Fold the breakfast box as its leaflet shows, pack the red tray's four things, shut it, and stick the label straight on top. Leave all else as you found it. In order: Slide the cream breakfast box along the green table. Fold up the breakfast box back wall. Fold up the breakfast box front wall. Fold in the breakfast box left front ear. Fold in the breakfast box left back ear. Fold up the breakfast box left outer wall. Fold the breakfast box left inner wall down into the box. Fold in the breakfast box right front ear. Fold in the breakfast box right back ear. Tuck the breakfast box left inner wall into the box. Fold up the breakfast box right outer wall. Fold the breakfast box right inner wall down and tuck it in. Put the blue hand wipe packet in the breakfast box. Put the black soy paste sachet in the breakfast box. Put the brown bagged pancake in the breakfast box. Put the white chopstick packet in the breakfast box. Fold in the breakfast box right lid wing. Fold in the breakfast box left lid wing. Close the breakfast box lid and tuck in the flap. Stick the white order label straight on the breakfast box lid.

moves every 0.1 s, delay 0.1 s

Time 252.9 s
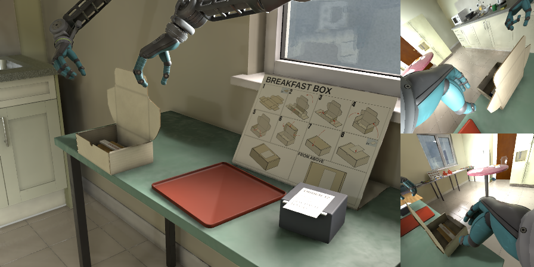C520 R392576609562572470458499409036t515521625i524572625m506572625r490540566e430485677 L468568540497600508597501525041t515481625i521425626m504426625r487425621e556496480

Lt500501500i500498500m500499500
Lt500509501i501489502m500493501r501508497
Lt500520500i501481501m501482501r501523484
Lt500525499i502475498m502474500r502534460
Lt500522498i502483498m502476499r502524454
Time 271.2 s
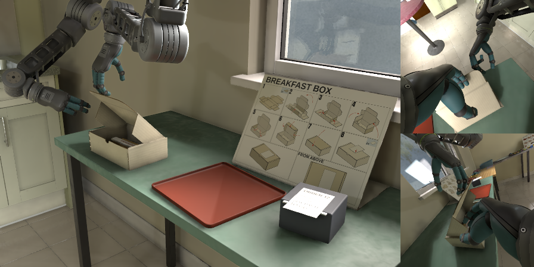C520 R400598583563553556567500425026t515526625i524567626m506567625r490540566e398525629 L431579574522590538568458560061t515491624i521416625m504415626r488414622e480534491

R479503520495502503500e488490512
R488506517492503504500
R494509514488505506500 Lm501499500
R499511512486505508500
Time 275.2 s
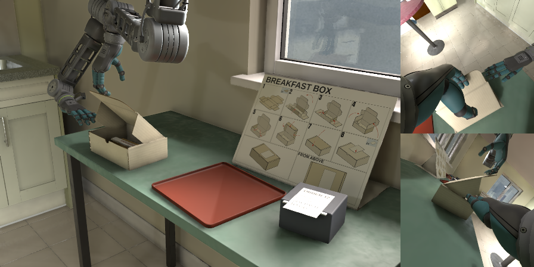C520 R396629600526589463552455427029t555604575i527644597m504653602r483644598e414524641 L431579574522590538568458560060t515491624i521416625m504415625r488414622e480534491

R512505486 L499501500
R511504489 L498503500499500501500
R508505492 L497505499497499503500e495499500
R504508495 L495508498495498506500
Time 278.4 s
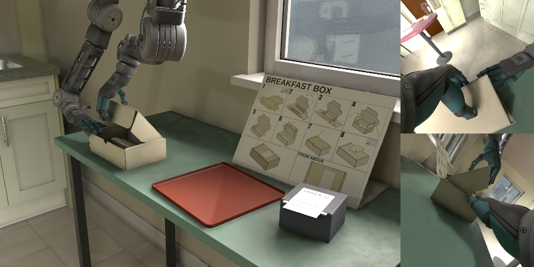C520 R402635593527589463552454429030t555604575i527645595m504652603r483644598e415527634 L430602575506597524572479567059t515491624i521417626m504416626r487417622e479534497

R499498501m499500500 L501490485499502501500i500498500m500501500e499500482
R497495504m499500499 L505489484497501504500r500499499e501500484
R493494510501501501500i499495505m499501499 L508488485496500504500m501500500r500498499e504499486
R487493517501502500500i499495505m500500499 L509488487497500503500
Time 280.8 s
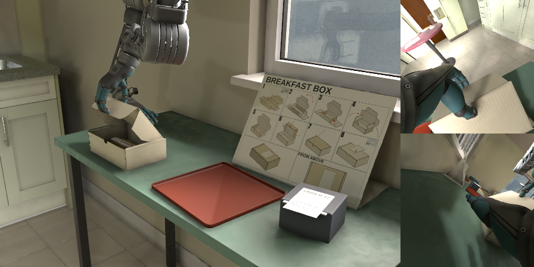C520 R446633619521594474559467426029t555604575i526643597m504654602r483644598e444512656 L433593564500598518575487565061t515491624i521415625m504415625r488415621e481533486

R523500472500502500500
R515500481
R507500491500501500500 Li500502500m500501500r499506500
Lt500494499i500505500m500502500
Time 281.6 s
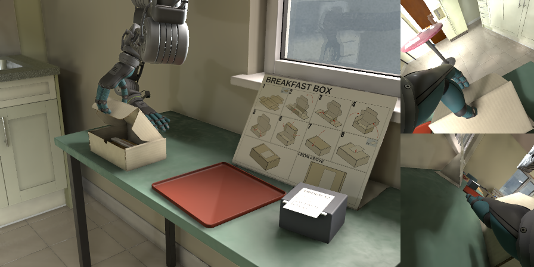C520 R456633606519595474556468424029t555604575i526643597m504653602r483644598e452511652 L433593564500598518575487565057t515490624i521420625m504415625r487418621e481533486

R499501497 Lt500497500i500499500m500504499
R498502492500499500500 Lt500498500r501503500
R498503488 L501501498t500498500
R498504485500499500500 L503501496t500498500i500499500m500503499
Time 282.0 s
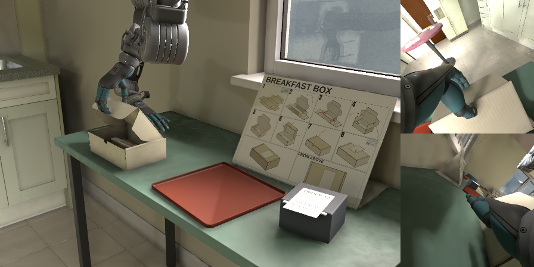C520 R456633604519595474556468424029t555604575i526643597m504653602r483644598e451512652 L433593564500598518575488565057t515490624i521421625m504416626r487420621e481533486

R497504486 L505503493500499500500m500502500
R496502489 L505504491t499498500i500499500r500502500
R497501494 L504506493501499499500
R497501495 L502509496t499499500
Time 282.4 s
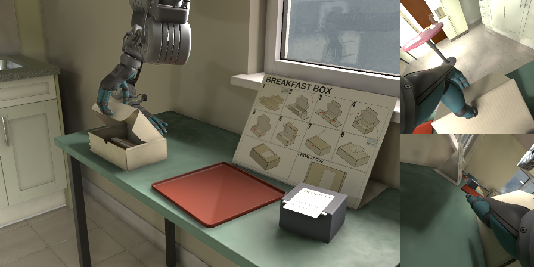C520 R455635599520595474557468424029t555604575i526643597m504653602r483644598e450514650 L434594561500598518574488566057t516491624i521420625m504418625r488423621e482533484

R497501496 L502512498502500498500
Rr499500501e496500501 L501513500503500497500
R499500498 L502513501504500496500r499500500
Rr497500500 L503512502504500495500
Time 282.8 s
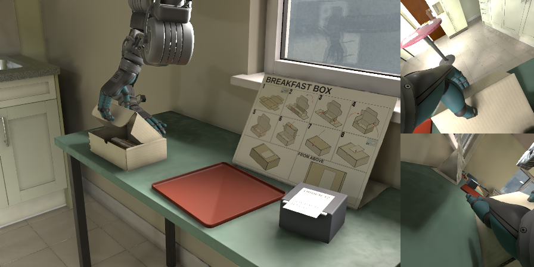C520 R454635597520595474557468425029t555604575i526643597m504653602r484645598e449515649 L435598560503598521573483566057t515490624i521419625m504418625r488422622e483533483

Rr497501499 L504511503503500497500e499500500
Rr496501499 L505510504
L505509505499500501500r501500500
Rr495500500 L506509506497500503500
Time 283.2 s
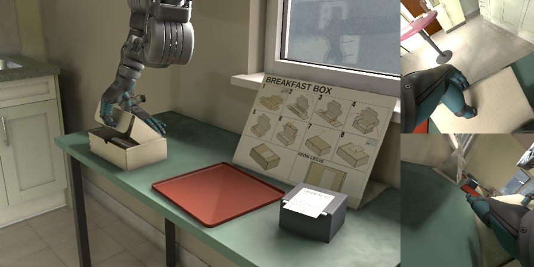C520 R453635597519595474557468425029t555604575i526643597m504653602r484645598e449515649 L437603561507597525573478565057t515490624i521419625m504418625r487421621e483533483

R500500499r496497503 L505510505496500505500
Rr495497502 L504511504496500505500r499500500
L502511502496499504500r499500500
Rr495501498 L500511500498500503500t500499500
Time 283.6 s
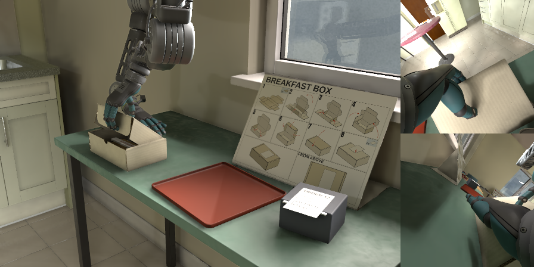C520 R454635597519595474558468425029t555604575i526643597m504653602r484644599e449515649 L439607563502598520574485566058t515491624i521418625m504418625r488419621e484534487

Rr495502497 L498512498499500502500r501500500
L497512496498500502500
L497510497
L497508497m500501500r499500500
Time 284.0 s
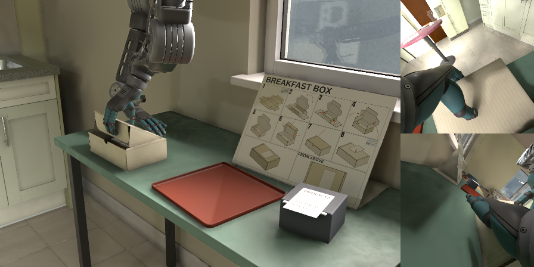C520 R454635597519595474558468425029t555604575i526643597m504653602r483644598e449515649 L438611562499598518574489566061t515493624i521417625m504417626r488417622e484534489

Rr495500499 L498506498
hold
Rr495500500 L501503500498500502500
Rr495500499
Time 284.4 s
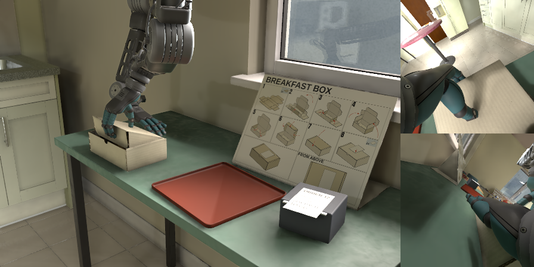C520 R454635597519595474558468425029t555604575i526643597m504653602r483644598e449515649 L437612562499598518574489566063t515494624i521416625m504416626r487416622e484534488

hold
Rr495500500 L500504499t500497500i500501500m500501499r501499500
Rr495502499 Lt500502501i500495501m500494500r501493500
L499504498498499502500t500508501i500490501m500488500r501488500
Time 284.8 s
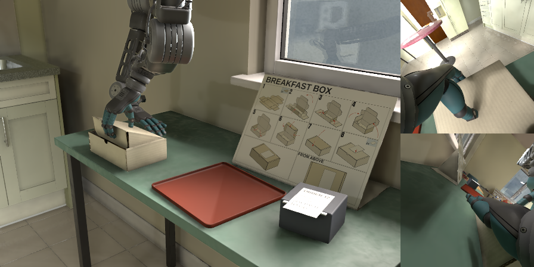C520 R454635597519595474558468425029t555604575i526643597m504653602r483644598e449515649 L437612562498598518574489566065t515495624i521415625m504415626r487415622e484534489

Rr495501498 L498505497497499503500t500510501i500490500m500488500r500488500
Rr494501498 L498505496497500503500t500509500i500490499m500491499r500491500
Rr497501498 L497504496497500503500t499505499i500494499m500496499e495500501
L497504495t499502499i500498499r500499500
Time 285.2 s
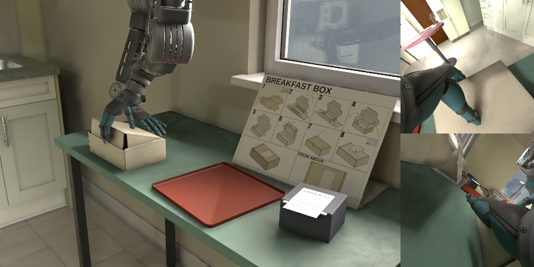C520 R454635597519595474558468425029t555604575i526643597m504653602r481645597e449515649 L436613560496599515574493567091t516507625i521402626m504401625r488401622e484534489

L497504496498499502500
L497505495497499502500t498497500
R499500500500500500500r498501499 L497505496497500503500t498495501
L497505496497500503500t498493501
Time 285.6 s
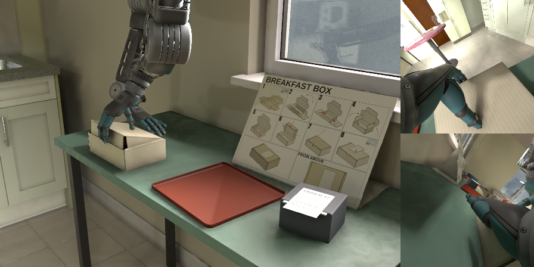C520 R453635597519595474558468425029t555604575i526643597m504653602r480645596e449515649 L435615559494599513574496567095t516511623i521401625m504401625r488401622e482534489

Rr500501500 L497505496t498493502
Rr501500500 L497504496497500502500t498492502
Rr502499501 L497504496497500503500t498491502
Rr502499501 L498504497497500503500t498490502
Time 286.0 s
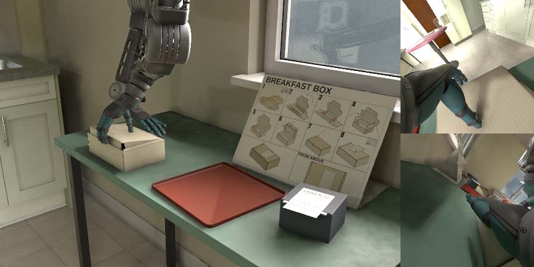C520 R453635597519595474558468425029t555604575i526643597m504653602r480646597e449515649 L434616558492599511574499567093t515509623i521401625m504401625r488401622e482534490

L499504498497500503500t498491502
Rr501500500 L498505498497500503500t498490502
L499505498497500503500t498490502
L499504498497500503500
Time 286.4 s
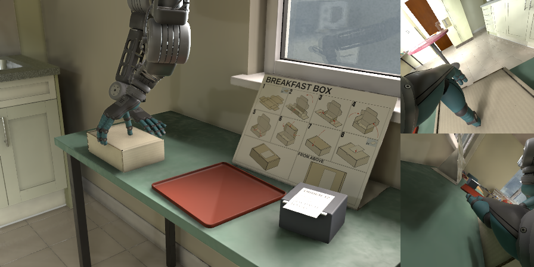C520 R453635597519595474558468425029t555604575i526643597m504653602r482645597e449515649 L433617558489599509574502567091t514507624i521401625m504401625r488401622e482534492

L500504498497500503500t499490502
L500505497
Lt500489502
hold
Lt501489501
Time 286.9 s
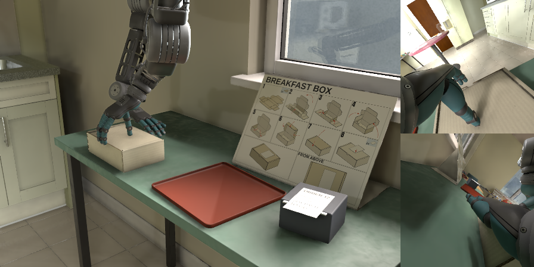C520 R453635597519595474558468425029t555604575i526643597m504653602r482645597e449515649 L433617558488599508574504567091t514507624i521401625m504401625r488401622e482534492

hold
R500499499 Lt501489501
Re502500505 L499504497t501488502e499505502
R500499500e503502509 Le499510499
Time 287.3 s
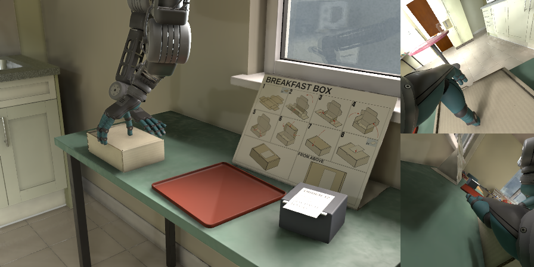C520 R453635597519595474558468425029t555604575i526643597m504653602r482645597e449515649 L434617559488599508574503567090t514506624i521401625m504401625r488401622e482534492

Re504503512 Lt502488502e499514497
Re504504512 L499504496e500516497
Re503505512 Lt502488502e500517497
R500500500e502505511 L498505496e500516498
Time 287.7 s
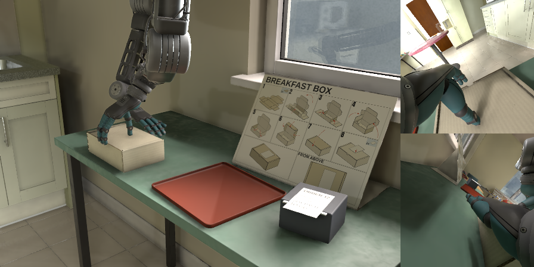C520 R454635597519595475558468425029t555604575i526643597m504653602r482645597e450516654 L434617559488599508574503567090t515506624i521401625m504401625r488401622e482539490

R499501500e502504509 Le500513499
Re501503505
L498505496497499503500
Lt501487502
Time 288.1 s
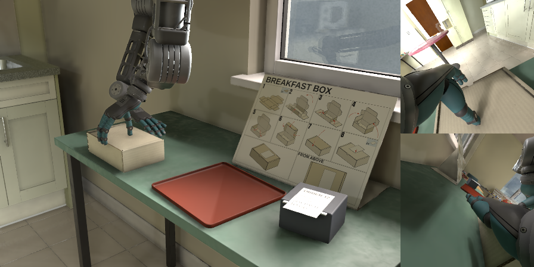C520 R454635597519595475558468425029t555604575i526643597m504653602r482645597e451518657 L434617559488599508574503567090t515506624i521401625m504401625r488401622e482545488

hold
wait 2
R500498501 L498503497
R500494503 L498500496t502486502
R498489508 L497493495t501487502
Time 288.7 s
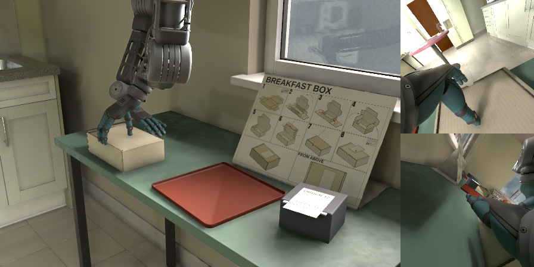C520 R454635597519595474558468425029t555604575i526643597m504653602r482645597e451518658 L434617558488599508574504567090t515506624i521401625m504401625r488401622e483545488

R496484512 L497485494
R491478517 L497475492499500501500t499505500
R486473521 L496469487500499499500t499510498
R479471520 L496469479502498496500t499510498e512498479
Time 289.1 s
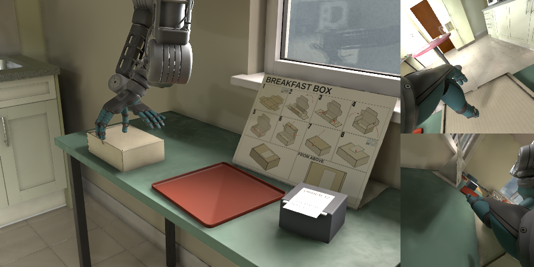C520 R452628602519595475558468425029t555604575i526643597m504653602r482645597e451512663 L433611556487599506574506567079t516495626i521401625m504401625r488401622e483545485

R472473518 L498473473504497494500t499506499
R466480510500499500500 L502479467506495491500
R459488501501497501500 L502485464507494488500
R456494494501497501500 L503489462507493486500
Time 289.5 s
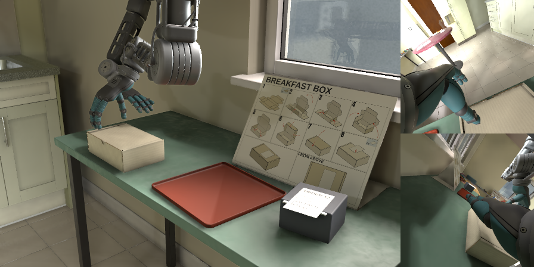C520 R440616610519595475558468425029t555604575i526643597m504653602r482645597e445503671 L433599545495599512570495571089t515505625i521401625m504401625r488401622e488543474

R456498491501497500500 L505490462508493486500e511488470
R464500491500497500500 L509491463508494486500e513485468
R474501492 L513493462508496487500e517483468
R487501497500499500500 L521497464509497489500i500500501e524478465
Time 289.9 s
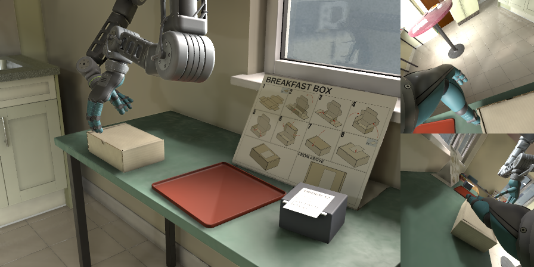C520 R422614606520595477562469428029t555604575i526643597m504653602r482645597e435507671 L436594529514596524560473576089t515505625i521401625m504401625r488401622e494538461

R495500499 L528501465510498490500e529472463
R498500499 L533503465511499491500e532466463
L536505465511500492500e533460463
L537506465511501492500
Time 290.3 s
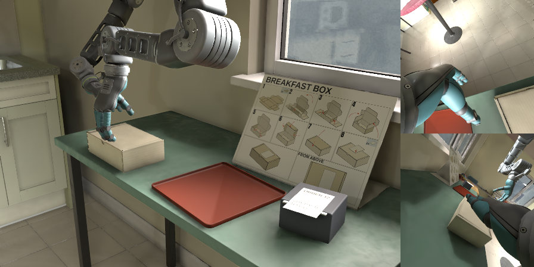C520 R418615605520595477563469428029t555604575i526643597m504653602r482645597e433509670 L448593515527588539551453572089t515505625i521401626m504401625r488401622e506526445

L537506465511501492500
L538506465511500492500
L538505465511500492500
L538506465511501492500
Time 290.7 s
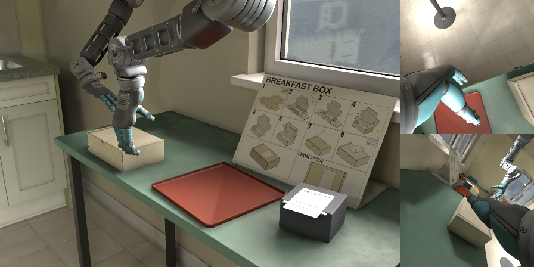C520 R418615605520595477563469428029t555604575i526643597m504653602r482645597e433509670 L465595500537576553545436562089t515505625i521401626m504401625r488401622e519506432

L537506465511501492500
L538506466511500491500
L538506466511500491500
L538506466511500492500
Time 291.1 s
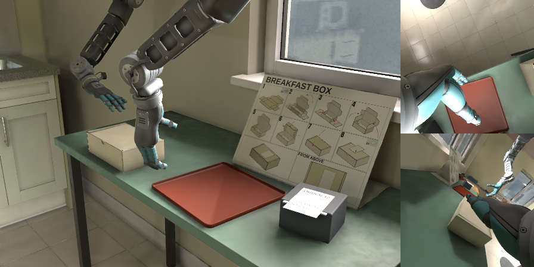C520 R418615605520595477563469428029t555604575i526643597m504653602r482645597e433509670 L484596484547560565535420549089t515505625i521401626m504401625r488401622e526485426

L538507466511500492500
L538508466510501493500
L537509467509501494500
L537511467508500494500
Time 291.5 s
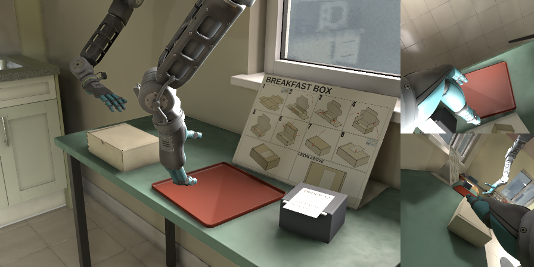C520 R418615605520595477563469428029t555604575i526643597m504653602r482645597e433509670 L498598471552546573527411537089t515505625i521401626m504401625r488401622e528480426

L536514467507500495500
L535515466506500495500
L535515466506501495500
L535515466506501496500
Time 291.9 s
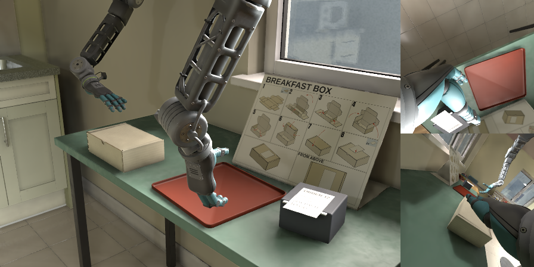C520 R418615605520595477563469428029t555604575i526643597m504653602r482645597e433509670 L514603456554533577519406527089t515505625i521401626m504401625r488401622e528481426

L535515467506500496500
L535515466506500496500
L535515466505501496500
L533514469504501496500e489530507
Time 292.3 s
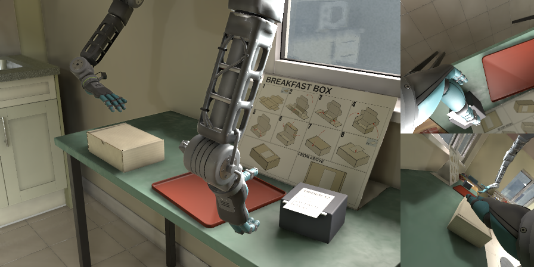C520 R418615605520595477563469428029t555604575i526643597m504653602r482645597e433509670 L530609441556522580513403518089t515505625i521401626m504401625r488401622e526490428

L529512473504500496500e486531508
L521509479503500498500
L514506487502501499500
L508503493
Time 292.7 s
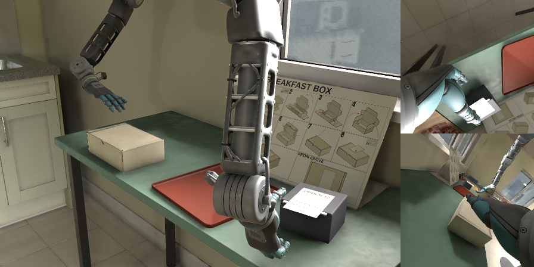C520 R418615605520595477563469428029t555604575i526643597m504653602r482645597e433509670 L542614430557515581509401512089t515505625i521401626m504401625r488401622e521503432

hold
hold
hold
Lt500501500
Lt500502499i501498499m501499500r500507500
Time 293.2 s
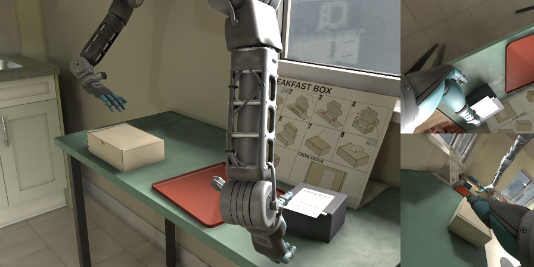C520 R418615605520595477563469428029t555604575i526643597m504653602r482645597e433509670 L544615428558514581509401511089t515505625i521401626m504401625r488401622e520505433

Lt500504499i502495499m502497500r500535492
Lt500506499i503494499m502494501r501555470
Lt500506499i502495499m502494500r502547453
Lr502523455
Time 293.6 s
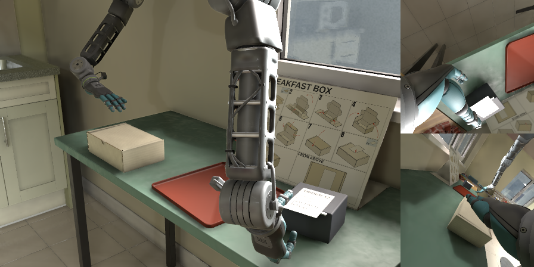C520 R418615605520595477563469428029t555604575i526643597m504653602r482645597e433509670 L544615428558514580509401511096t515510623i523395625m506396626r489448603e520505433

hold
Lr501500491
Lr500500497
hold
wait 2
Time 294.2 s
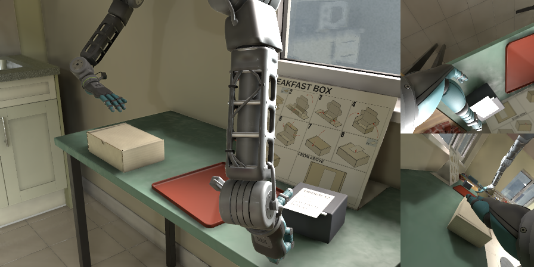C520 R418615605520595477563469428029t555604575i526643597m504653602r482645597e433509670 L544615428558514580509401511096t515513623i523397625m506394625r490460567e520505433

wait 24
L501500501500500499500t500493501i500502500m500504500
L502501502t500483501i500511500m500513500
L502501503501500499500t500484501m500513500
L503501504t500487500i500507499m500512500
L503501504501499499500t500487500i500509499m500512500
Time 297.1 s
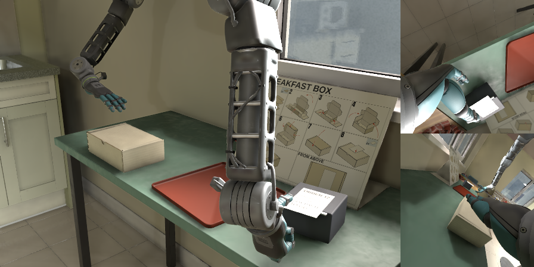C520 R418615605520595477563469428029t555604575i526643597m504653602r482645597e433509670 L544615429558513581507401510077t515498624i523407626m506405625r490460567e520506433

L504501504502499499500t500486500i500512500m500512500
L504501504502500499500t500486500i500512500m500512500
L504501505t500490500i500512500m500512500
L504502505501500499500t500491500i500512500m500512500
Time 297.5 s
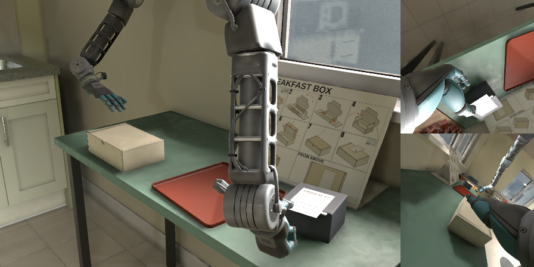C520 R418615605520595477563469428029t555604575i526643597m504653602r482645597e433509670 L546615431557510581506401508045t515481624i523420625m506421625r490460567e520508434

L504502505501500499500t500492500i500512500m500512500
L503501505501500499500t501498500i500502500m500502500r500500499
L504501504501500499500t501487497i500506499m500506498r500500497
L504501504502500499500t500498499i500503499m500502499r500500499
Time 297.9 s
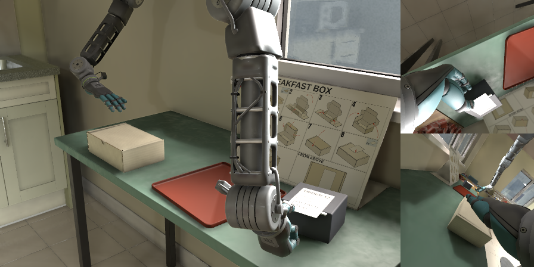C520 R418615605520595477563469428029t555604575i526643597m504653602r482645597e433509670 L547616433558508581505400507027t515473624i523432626m506432625r490460566e520508435

L503501504502500499500t501489497i499508498m500507498r500499498
L503501504501500499500t500501501i500501500m500500501r500500501
L504501504501500499500t501493498i500503499m500503499r500499499
L504502505501500499500t499503501i501498501m500499501r500500501
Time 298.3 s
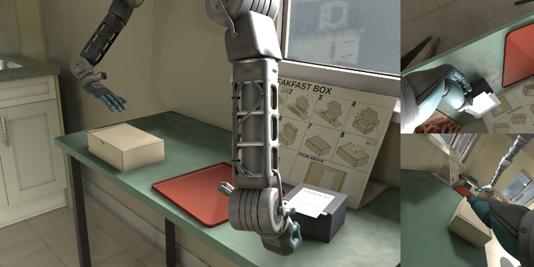C520 R418615605520595477563469428029t555604575i526643597m504653602r482645597e433509670 L549616435558506582503400505013t516465622i523437624m506437624r490460564e520510436

L504502505501500499500t499506502m500499501r500500501
L504501505
L504500506i500499501r500500501
L504500506
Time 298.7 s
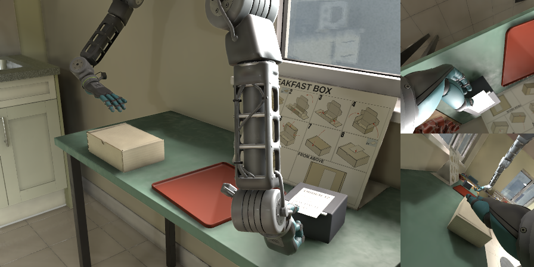C520 R418615605520595477563469428029t555604575i526643597m504653602r482645597e433509670 L551617437558504582502400503020t515470624i524435625m506435625r490460565e520511437

L505501506
L504501506
L504501506
L505501506
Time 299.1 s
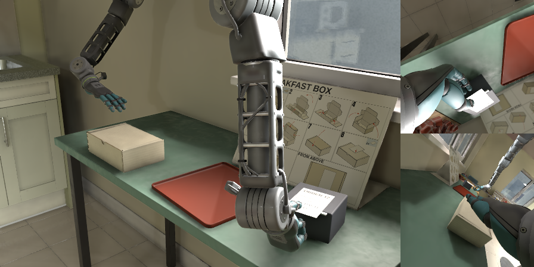C520 R418615605520595477563469428029t555604575i526643597m504653602r482645597e433509670 L552617440558504582502400503021t515471625i524435626m506435625r490460566e521510437

L505501506
L503501505
L502500504
hold
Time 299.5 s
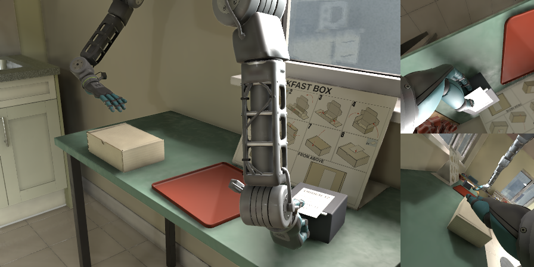C520 R418615605520595477563469428029t555604575i526643597m504653602r482645597e433509670 L554617442558504582502400503021t515471625i524435626m506435625r490460566e523510437

hold
hold
Lt500494500i500506500m500504501
hold
Lt500494500i500507500m500505500
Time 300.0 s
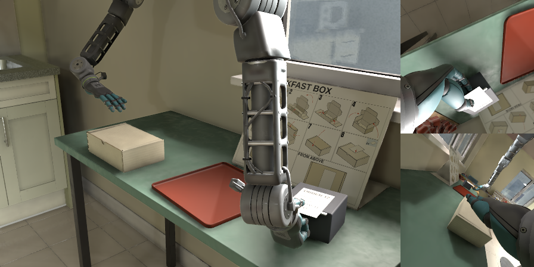C520 R418615605520595477563469428029t555604575i526643597m504653602r482645597e433509670 L555617442558504582502400503020t515470625i524436626m506436625r490460566e523509437

Lt500494500i500507500m500506500
Lt500495500i500507500m500506500
Lt500495500i500507500m500506500
Lt500494499i500505499m500506499
